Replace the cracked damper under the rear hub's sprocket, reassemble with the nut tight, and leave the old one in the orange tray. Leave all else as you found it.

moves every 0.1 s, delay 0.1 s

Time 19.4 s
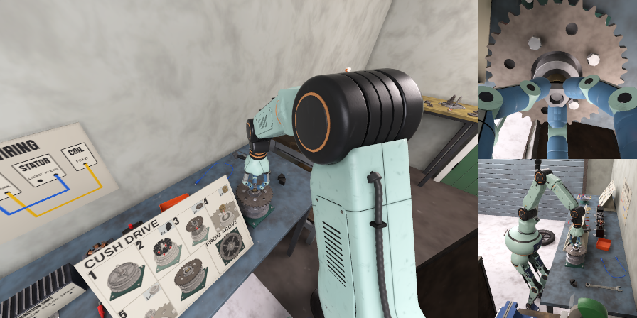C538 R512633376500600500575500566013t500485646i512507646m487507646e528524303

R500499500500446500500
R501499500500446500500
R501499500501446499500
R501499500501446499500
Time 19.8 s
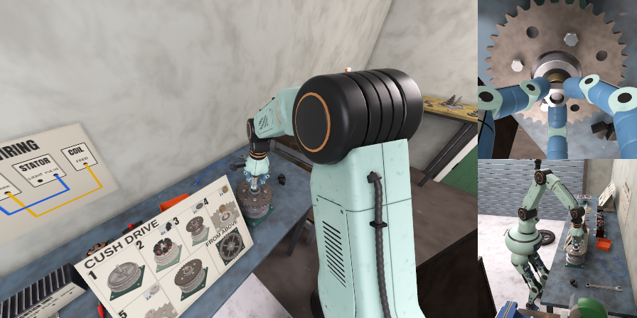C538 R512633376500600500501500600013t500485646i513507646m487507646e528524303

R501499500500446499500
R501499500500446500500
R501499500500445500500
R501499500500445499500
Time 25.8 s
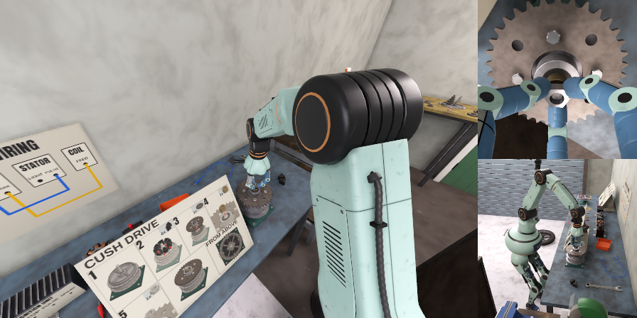C538 R512633376500600500541500591013t500485646i513507646m487508646e528524303

R501499500501446500500
R500499500500446499500
R500499500500446499500
R501499500500447500500
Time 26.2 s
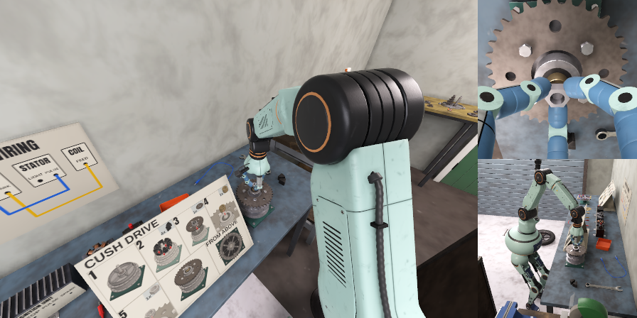C538 R512632376500600500461500592013t500485646i513507646m487508646e528524303

R501499500500446500500
R500499500500446500500
R500499500501446499500
R500499500501445499500
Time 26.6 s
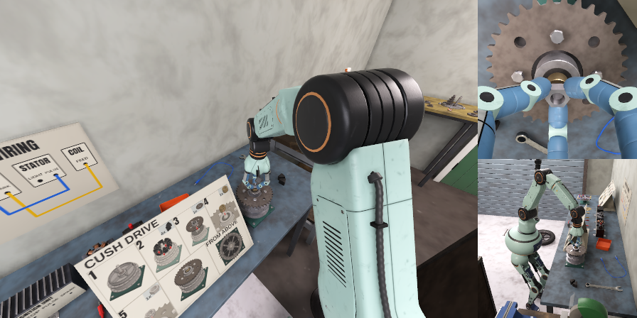C538 R512632376500600500406500533013t500485646i513507646m488508646e528524303

R500499500500447500500
R500499500500447500500
R500499500500445500500
R500499500500445499500
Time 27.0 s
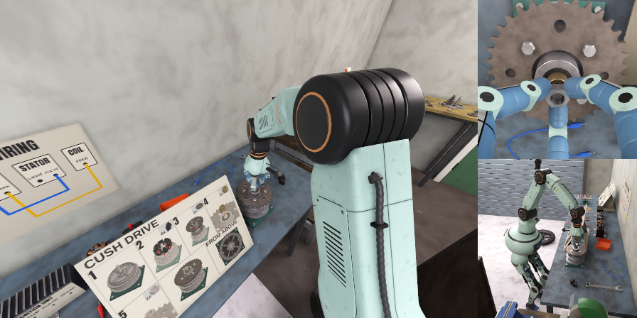C538 R512632376500600500407500463013t500485646i513507646m487508646e528524303

R500499500501446499500
R500499500501446500500t500509496i490494494m511494494
R500499500500446500500t500503498i496498498m504498498
R500499500500449500500t500499500i501501500m499501500
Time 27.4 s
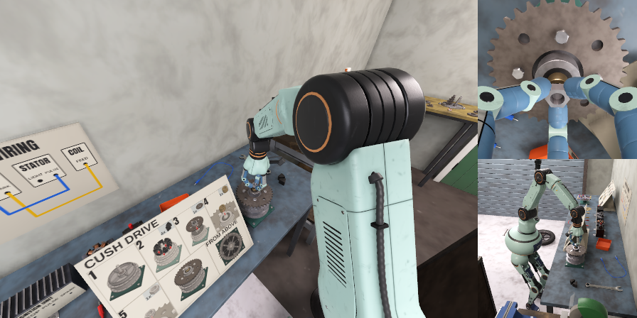C538 R512632376500600500475500403014t500485646i513508646m487508646e528524303

R500500500500469500500t500497500i503501500m497501500
Rt500495500i504502500m496502500
hold
R500500500500500500500
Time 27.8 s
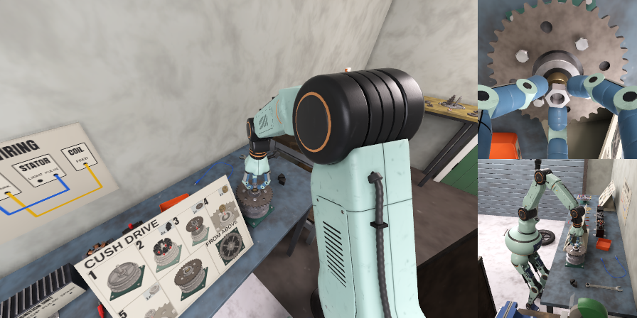C538 R512632376500600500502500400023t500480646i517510646m483510647e528524303

hold
R500500500500504500500t500499500i501500500m499500500
R500499500500523500500
R501499500500543500500
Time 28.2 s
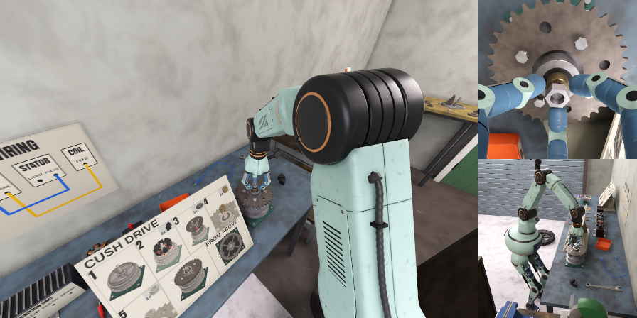C538 R512632376500600500487500401025t500479646i518510646m482510647e528524303

R500499500500551500500
R500500500500553500500
R500500500500554500500
R500500500500554501500
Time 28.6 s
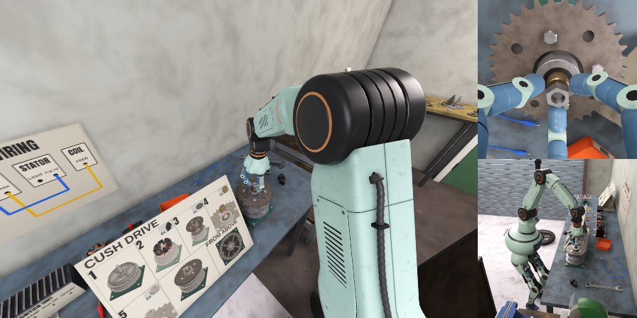C538 R512632376500600500419500441026t500479646i518510646m482510647e528524303

R500500500500553501500
R500500500499554500500
R500500500499554500500
R500500500500555501500
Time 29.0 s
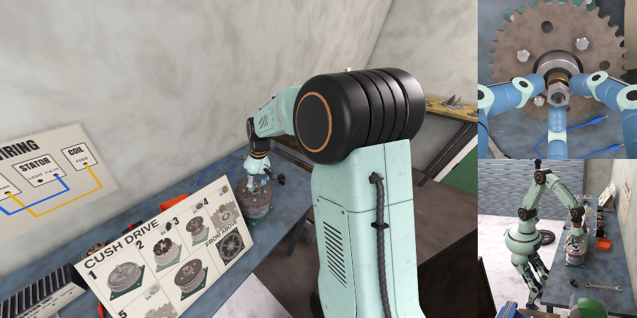C538 R512632376500600500402500518026t500479646i518510646m482510647e528524303

R500500500500555501500
R500500500500553500500
R500500500500552500500
R500500500500553501500
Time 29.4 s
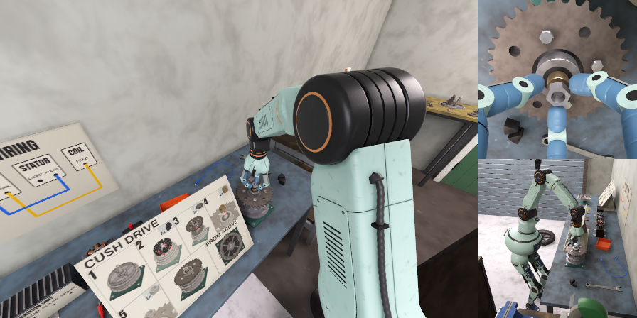C538 R512632376500600500447500585026t500479646i518510646m482510647e528524303

R500500500500554501500
R500500500499554500500
R500500500499553500500
R500500500500554500500
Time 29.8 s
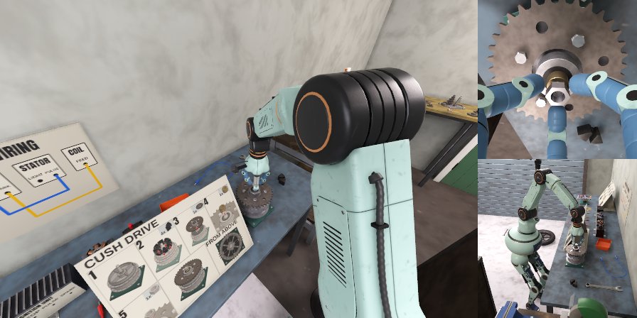C538 R512632376500600500526500597026t500479646i518510646m482510647e528524303

R500500500500554501500
R500500500500553501500
R500500500500553500500
R500500500500553500500
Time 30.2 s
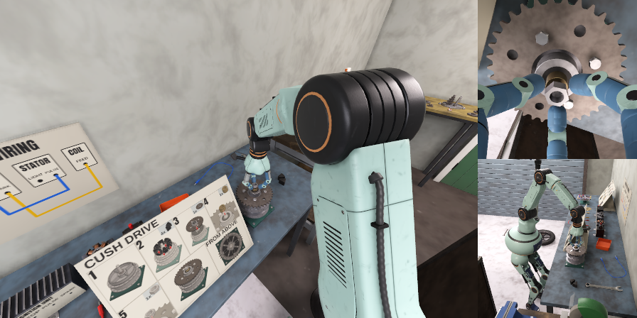C538 R512632376500600500588500547026t500479646i518510646m482510647e528524303

R500500500500554500500
R500500500500553500500t500505500i496498500m504498500
R500500500500553500500
R500500500500550500500t500505500m505498500
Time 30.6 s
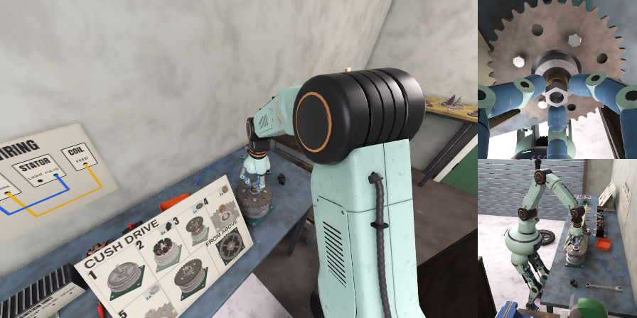C538 R512632376500600500594500466020t500482647i516509646m484509647e528524303

R500500500500531500500t500505500i496498500m505497500
Rt500499500i496498500m505497500
R500500500500501500500i498499500m500499499
Rt500506497i495497497m506496496
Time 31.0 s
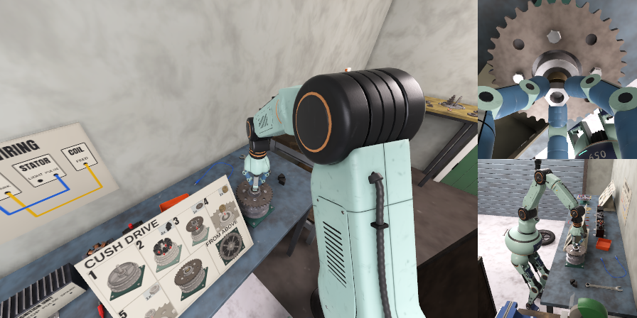C538 R512632376500600500581500442017t500482647i514508647m486508648e528524303

R500500500500496500500t500511496i489494494m512493493
R500500500500476500500t500512495i488493492m514492492
R500499500500455500500t500509497i490494495m512493494
R500499500500446500500t500509496i490494494
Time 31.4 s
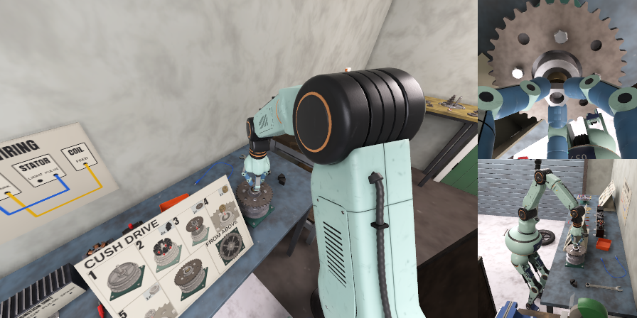C538 R512632376500600500597500475014t500485646i512507646m487508647e528524303

R500499500501445500500t500510495i489493493m514492492
R500499500501444500500t500511494i487492492m515491491
R501499500500445499500t500512494i486492492m516491491
R501499500500443499500
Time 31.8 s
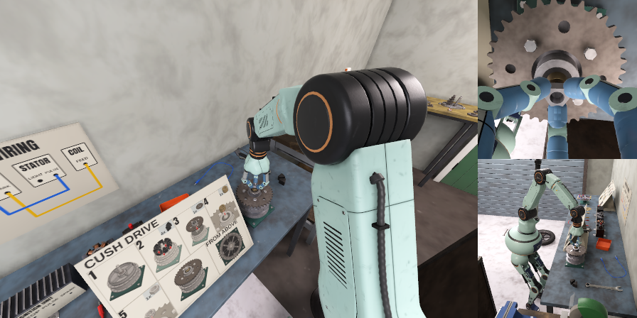C538 R512632376500600500583500555013t500485646i513507646m487508646e528524303

R500499500500443500500
R501499500500443500500
R501499500500443500500
R500499500500445499500
